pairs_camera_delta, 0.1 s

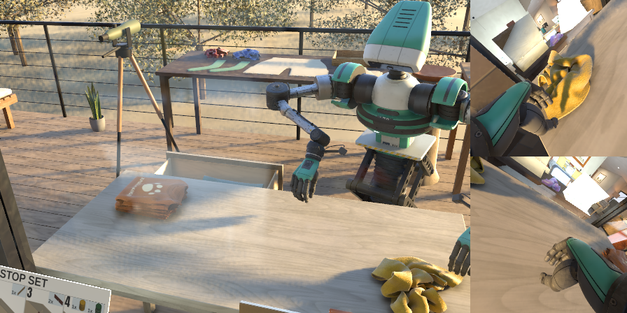R 266 147 1628, 4 93 37, -62 31 -72, 24, tips 15 27 124, 21 67 125, 4 66 125, -13 66 122, -28 69 109. L 650 323 1313, -21 93 29, 70 -6 71, 29, tips 15 -25 125, 21 -69 126, 4 -69 125, -12 -70 122, -27 -72 109. Base. Camera 1733, -4 -89 -45

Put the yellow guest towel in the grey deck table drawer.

R: position x=+0 y=+0 z=+0 grip=+1 thumb thumb_x=+0 thumb_y=+0 thumb_z=+0 little little_x=+0 little_y=+0 little_z=+0 | L: position x=-2 y=+0 z=+1 rotation rx=+0.8 ry=+0.3 rz=-0.6 grip=+1 thumb thumb_x=+0 thumb_y=+0 thumb_z=+0 index index_x=+0 index_y=+0 index_z=+0 middle middle_x=+0 middle_y=+0 middle_z=+0 ring ring_x=+0 ring_y=+0 ring_z=+0 | base forward=+0 left=+0 turn_left=+0.0
